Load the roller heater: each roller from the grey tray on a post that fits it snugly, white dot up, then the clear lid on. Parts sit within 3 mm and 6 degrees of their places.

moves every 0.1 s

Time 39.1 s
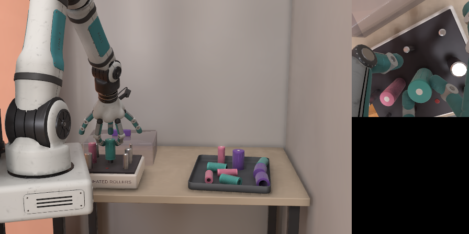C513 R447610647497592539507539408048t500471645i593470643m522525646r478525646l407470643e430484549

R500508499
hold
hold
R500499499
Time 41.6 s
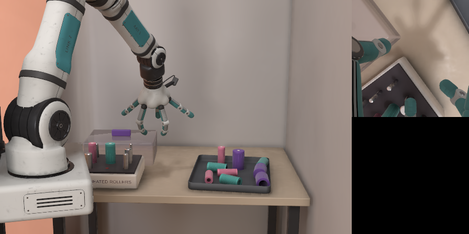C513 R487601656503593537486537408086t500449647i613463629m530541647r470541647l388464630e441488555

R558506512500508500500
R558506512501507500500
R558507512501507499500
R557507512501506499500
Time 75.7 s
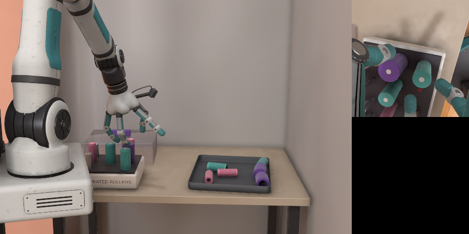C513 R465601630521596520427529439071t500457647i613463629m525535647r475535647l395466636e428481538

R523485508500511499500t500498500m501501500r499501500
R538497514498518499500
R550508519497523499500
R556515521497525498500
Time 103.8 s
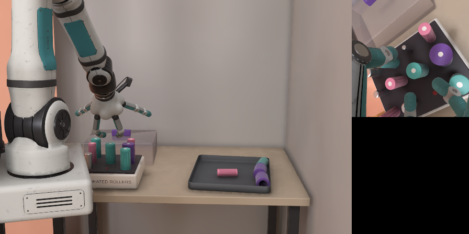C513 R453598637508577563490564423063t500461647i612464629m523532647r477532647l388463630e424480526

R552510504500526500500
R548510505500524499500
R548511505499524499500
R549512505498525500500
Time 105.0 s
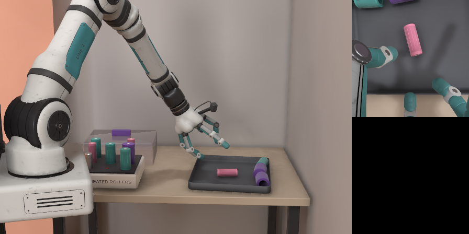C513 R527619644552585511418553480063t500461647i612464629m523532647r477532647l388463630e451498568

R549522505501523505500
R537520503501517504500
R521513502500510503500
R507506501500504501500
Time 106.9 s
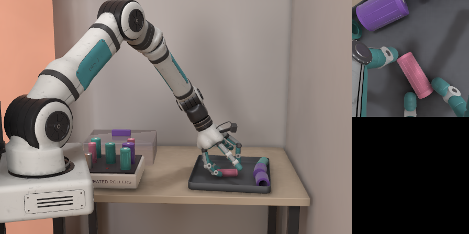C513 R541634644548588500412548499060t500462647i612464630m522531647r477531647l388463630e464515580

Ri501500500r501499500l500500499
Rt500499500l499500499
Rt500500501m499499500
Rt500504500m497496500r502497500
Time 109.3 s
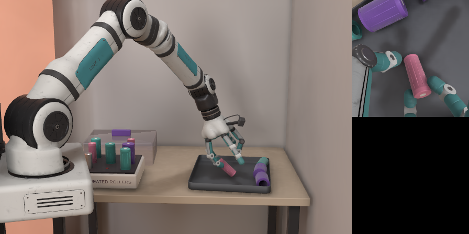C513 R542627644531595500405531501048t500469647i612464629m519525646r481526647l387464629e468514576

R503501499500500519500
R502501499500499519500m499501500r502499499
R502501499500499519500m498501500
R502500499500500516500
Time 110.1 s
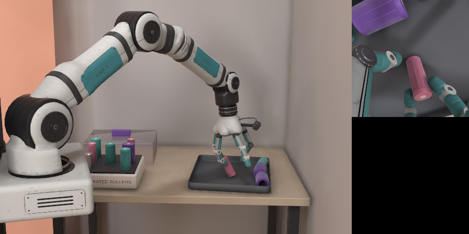C513 R546627644515599500401515500047t500469647i612464629m519527647r481525647l387464629e474520577

R508495499500500477500
R507496499500500479500r502500500
R504497499501500487500
Rr502501500
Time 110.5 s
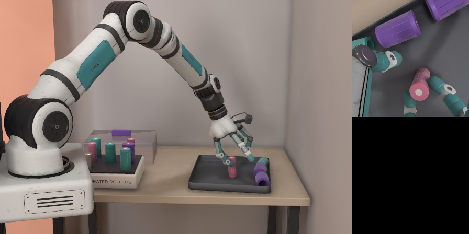C513 R550626644542591501409542500047t500469647i612464629m519526647r481525647l387464629e468515577

Rm498499499r502501499
R499499499
hold
hold
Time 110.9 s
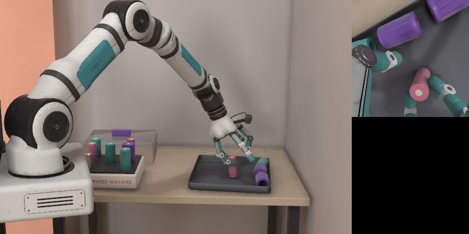C513 R550626644542591501409542500047t500469647i612464629m519525647r481526646l387464629e468514577

hold
hold
R499498499t500501500r501501500
Rt500505500m499500500r500501500
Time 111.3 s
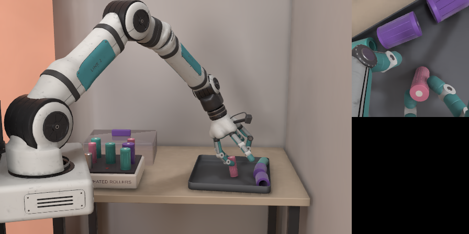C513 R550626644542591501409542500047t500469647i612464629m519525647r481526646l387464629e468514577

R499497499t500505500
R498495499t500503500
R491487500500498500500t500502499i500500501m497497499r502497499l501500501
R480479501500494500500t500503498i497501503m496496498r503496499l504501504
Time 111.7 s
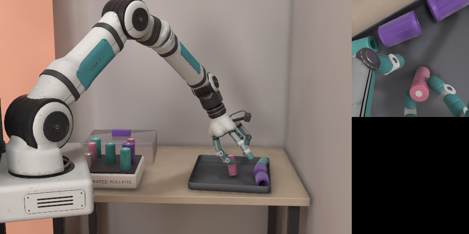C513 R548623645542591501409542499045t500474647i613463629m519525647r480527646l387464629e467513576

R465472504499489501500i494502505l507502506
R451471506499486503500t500503498i494502505m496496498r504496498l507502506
R445472507499484503500t500502499i494502505r504497499l506502505
R443473507499482503500i494502505l506502505
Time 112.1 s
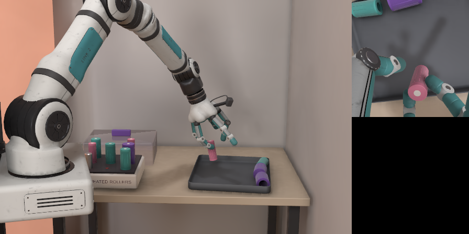C513 R529612648539592508410540480038t500477644i607466634m518522646r481523646l394466635e456501570

R442474508499481503500i494502505
R442476508500481503500i494502504l503501502
R441478508500481502500i494502504l501500500
R441479508500481502500i494502503
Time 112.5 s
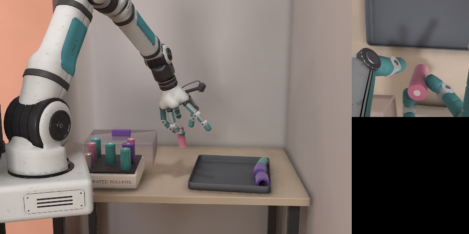C513 R504602652533593518419537455037t500477644i600468640m518521646r481523646l400468640e443492562

R440480508501480502500i494502503
R440481508501479502500
R439483508501479502500
R439487508501479501500i499500501
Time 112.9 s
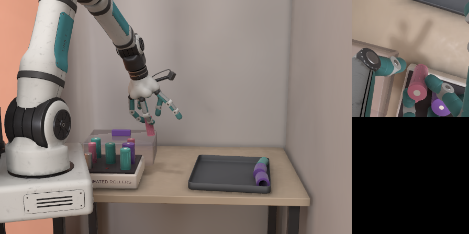C513 R477594656524593528435536433037t500477644i594470642m518521646r481523646l403468642e434486554

R440492508501478501500
R442498508500479502500
R456508506498484502500
R473516504497490502500
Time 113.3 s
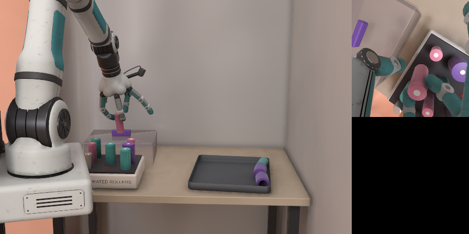C513 R455592660515593533455536418037t500477644i594470643m518521646r481523646l403468642e429485552

R488513502
R497504500499499501500
R500499499
hold
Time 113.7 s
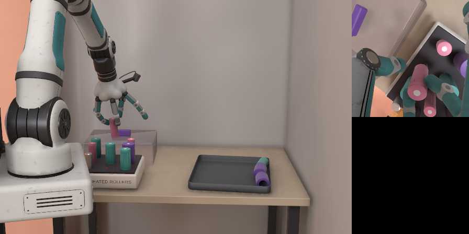C513 R450597661511594531460533414037t500477644i594470643m518521646r481523646l403468642e429486554

hold
hold
hold
hold
R501507498495500505500
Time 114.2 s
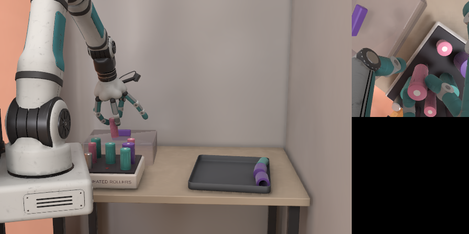C513 R450597661511594531460533414037t500477644i594470643m518521646r481523646l403468642e429486555

R502515497490500509500
R502517498493500507500
R500516499
R499517498
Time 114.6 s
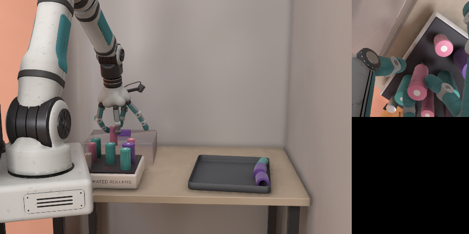C513 R450605660502598522458521412037t500477644i594470643m518521646r481523646l403468642e431489561

R499518498
R500518499
R500515499
R500512499
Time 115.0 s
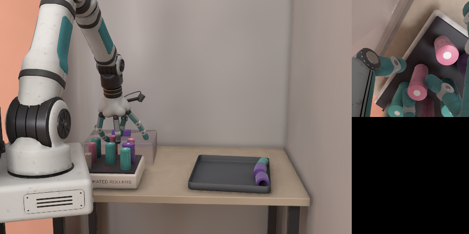C513 R450613660503598522458521412037t500477644i594470643m518521646r481523646l403468642e432491565

R500508499
hold
hold
R500499499
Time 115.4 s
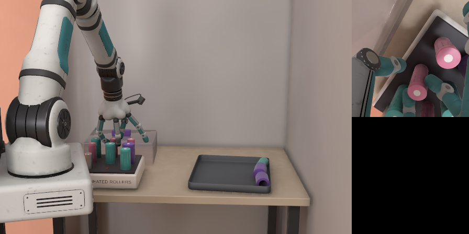C513 R450614660503598522457521412037t500477644i594470643m518521646r481523646l403468642e432492566

hold
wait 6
Rl496499497
Rt500498500i502499499m497500499r503500499l492498494
Rt500493502i510497494m500504501r500503500l494498496
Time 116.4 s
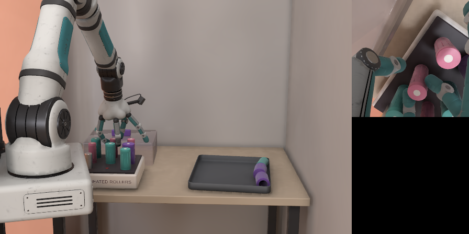C513 R451615660503597522457521412038t500476644i595469643m518521646r481523646l401468641e432492566

Rt500487502i513496491m503508501r498506500l489496492
Rt500488502i513496491m504508501r498507501l490497492
Rt500492501i512496490m504508501r498506501l494498495
Rm502504500l496499497
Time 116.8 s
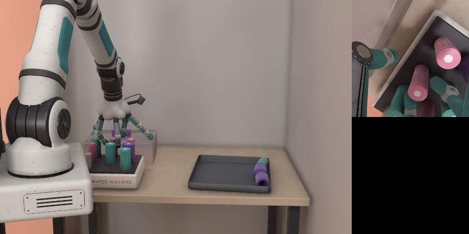C513 R451614660503597522457521412057t500464647i611464631m522530647r479530647l394466635e432492566

Rm501501500r499501500l496499497
Ri503499497
R499492499i503499498l496499496
R500480499
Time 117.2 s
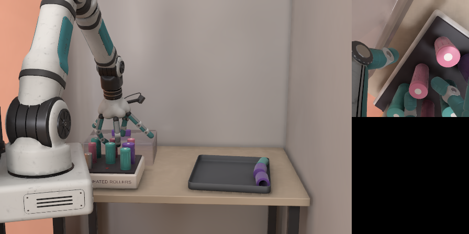C513 R450612660503598522457521412058t500463647i611464631m522530647r478530647l392465633e432492566

R501472498
R503470497l498499498
R515477494500505499500
R534489488500512498500t500501500l495498495
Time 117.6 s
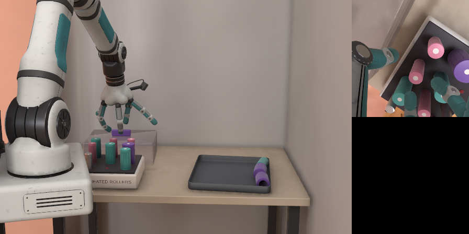C513 R455602659505597522453522415058t500463647i612464629m522530647r478530647l393465634e432488560

R548498483500516497500t500503500m497497500r502497500
R553502480499518497500t500503499i499500501m498498499r502498499l495499496
R555505480499519496500t500506498i496501504m497496498r503495498l499500499
R555507480499519496500t500501500i501500500m499499500r501499500l496499496
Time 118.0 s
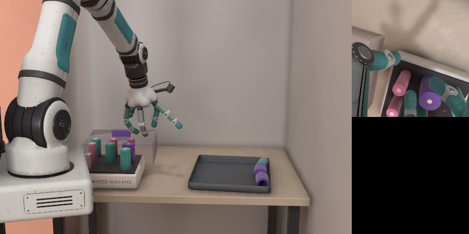C513 R479603650515597518432524430050t500468645i611464631m520527645r480527646l390465632e437488558

R555507480499518496500t500502500i500500501m499499500r501499500l498499498
R555507480499518496500t500498501i502500498m501501501r499501501l497499497
R555508480500518496500t500501500i501500499m500499500r501499500l499499499
R555509480500518496500t500499501m500500501r500500501
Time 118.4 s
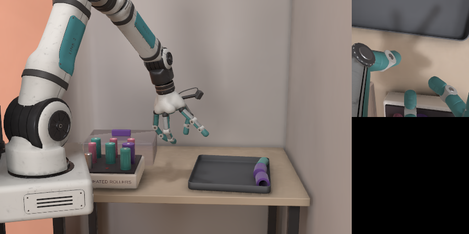C513 R504607641524596512417527451050t500467646i613464629m520527646r481527646l387463629e444491559

R554509480500518496500
R554510480500518495500
R554511480501517495500
R554511480501516495500
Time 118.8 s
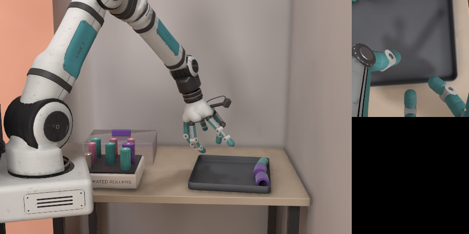C513 R528612632531595506409532475051t500467647i613464629m520527647r480527647l387463629e454495562

R554511480501516495500
R553512481502516495500
R552513481502516494500
R551514481502515494500
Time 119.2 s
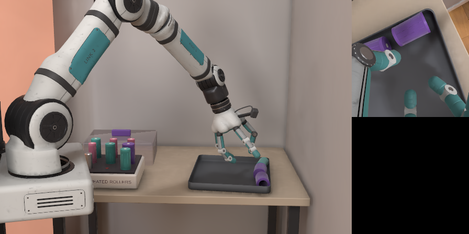C513 R552618624538592499408538498051t500467647i613464629m520527647r480527647l387463629e465502564

R543515484502512495500
R532515488501509496500
R518511493
R506504497500502499500
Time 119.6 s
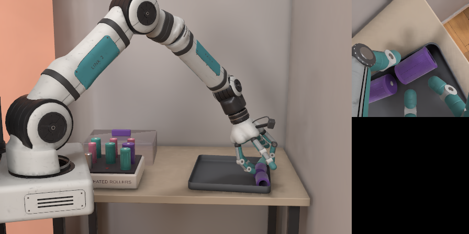C513 R564624619542591496410542509051t500467647i613464629m520527647r480527647l387463629e474510566

hold
hold
hold
hold
R500509499
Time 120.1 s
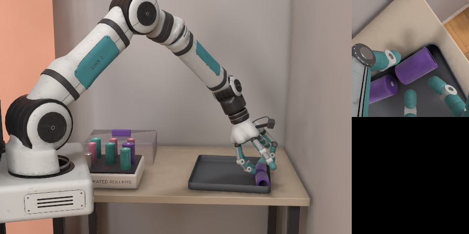C513 R564624619542591495410542509051t500467647i613464629m520527647r480527647l387463629e474510566

R500519499
R500523499
R499520499
R499515499501500499500
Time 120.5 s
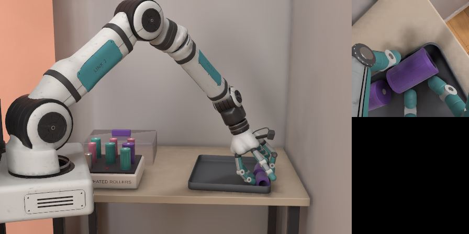C513 R564632619542591495410542509051t500467647i613464629m520527647r480527647l387463629e476514568

R499509499
R499503499
hold
hold
Rt500504500m497497500r503496500
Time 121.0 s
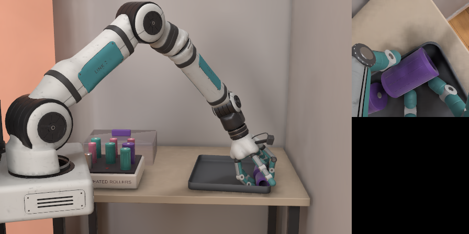C513 R564636619543590496410543509051t500467647i613464629m520527647r480527647l387463629e477515569

Rt500506500m497495500r504495500
Rt500506500m497495500
Rt500502499m499498499r501498499
Rt500504498i496501504m498497498r502497498l503501502
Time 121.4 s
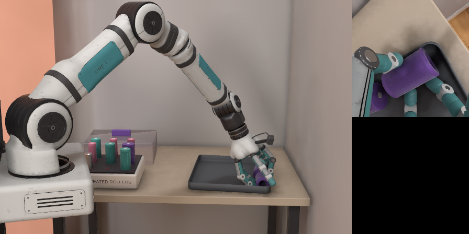C513 R564636619543590496410543509042t500471647i613464629m517523647r483524647l387463629e477515569

Ri494502505l505502505
Rt500506498i494502505m497497499r503496499l506502505
Ri494502505r502496499l506502505
Ri494502505m498497499l504502504
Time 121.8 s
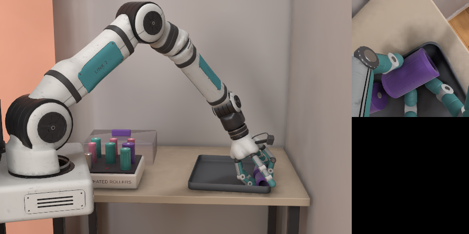C513 R564636619543590496410543509041t500472647i607466634m516523647r484523647l395466636e477515569

Ri494502505
hold
Ri499500501m499496499r502495498l498499498
R499497498500500501500
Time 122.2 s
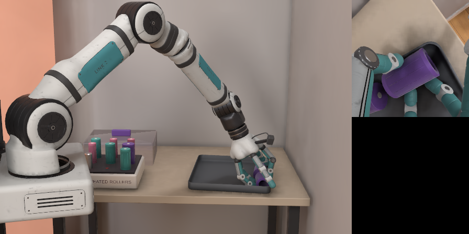C513 R564636619543590496410543509041t500472647i602467639m516523647r484523647l397467638e477515569

R494496498i502499498l499499499
R485497499
R478498501
R476498501
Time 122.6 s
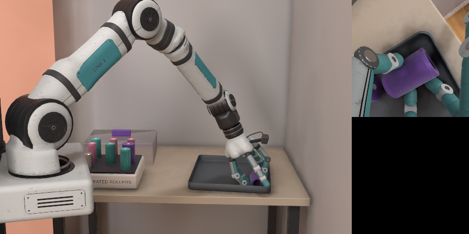C513 R559635620542591496410542509041t500472647i600468640m516523647r484523647l398466638e474513569

R477499501
R477501501
R482501500
R491500500
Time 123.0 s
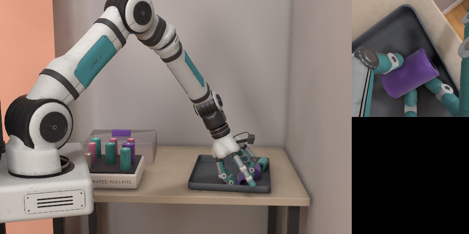C513 R549635621542591496410542509041t500472647i599468641m516523647r484523647l398466638e470509569

R498500499
hold
hold
hold
Rt500502499i503499498m499498499r501498499l499500499
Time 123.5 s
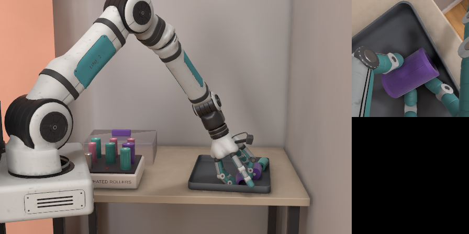C513 R549636621542591496410542509040t500472647i599468641m516523647r484523647l398466638e470509569

Rt500499500i501500500m500499500r501500500l499500500
Rm500501500r500501500
Rm501501500r499501500
Rt500499500i499500500m501501500
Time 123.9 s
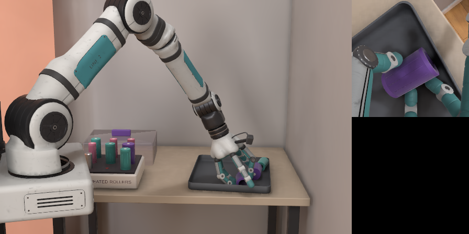C513 R549636621542591496410542509043t500470647i599468640m517524647r484524647l398467638e470510569

Ri499500501m501501500r498501500
Rt500496500i498501502m503503500r497503500
Ri500500501l499499499
Rt500498500i508497494l495498496
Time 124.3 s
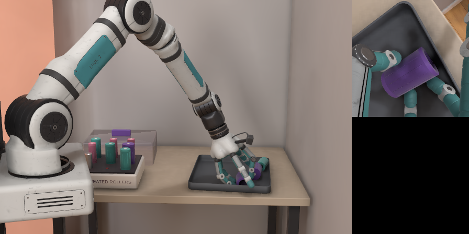C513 R549636621542591496410542509049t500467647i598468641m519526647r481526647l397466638e470510569

Ri507498495l492498494
R499492499i508497494l492498494
R499481499i506498495l494499495
R497475498500495497500l497499497
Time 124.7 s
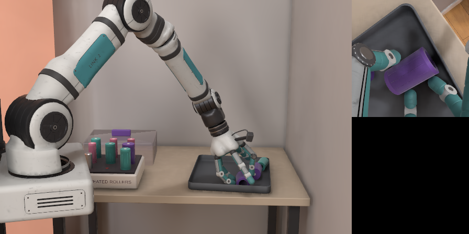C513 R549632621542591496410542509051t500466647i606465635m520527647r480527647l389464631e469508568

R493477496501485492500i504499496
R490483495502478490500t500497500i504499496m501502500r498502500
R489487495502476491500t500494500m503505500r496505500l497499497
R490489496503476493500t500491500m505508500r494507500
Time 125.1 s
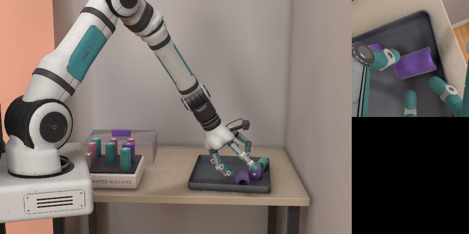C513 R546625620551585509415552489053t500465647i608465634m520528647r480528647l390464632e462499561

R492491497503478495500t500490500m507509500r494509500
R494493498503481497500t500489500m507510500r493510500
R496494500503484499500t500490500m506508500r494509500
R498494500503484499500
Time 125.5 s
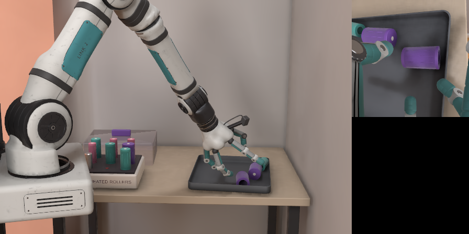C513 R543621620551581528426558466078t500452647i608465634m527538647r472538647l388464630e460495555

R500494502503480500500
R502492505503473501500
R505492508500471502500
R507494510497471502500
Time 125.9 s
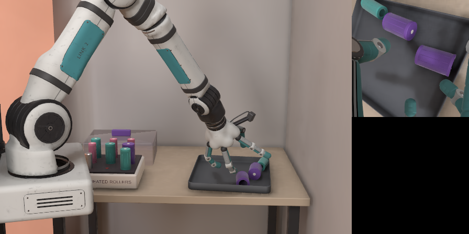C513 R544618623536580548443559443088t500448647i608465634m530541647r469542647l388464630e464495551

R509496510496473502500
R511497513493475501500
R512499516490474500500
R513503516488474500500
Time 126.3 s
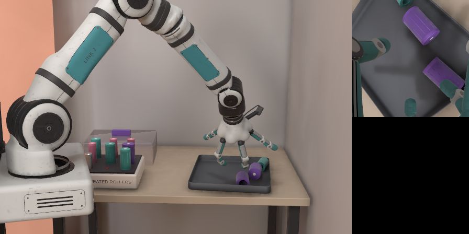C513 R548618629514586549470550419088t500448647i608465634m530541647r469542647l388464630e472501554

R512510513488479499500
R508512510490486499500
R503507505494493499500
hold
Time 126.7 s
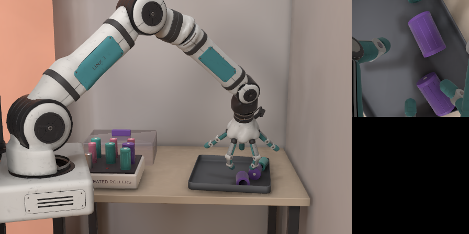C513 R552623634504593537491537408088t500448647i608465634m530541647r469542647l388464630e478510560

R499499498500500500500
hold
hold
R500507499501500500500
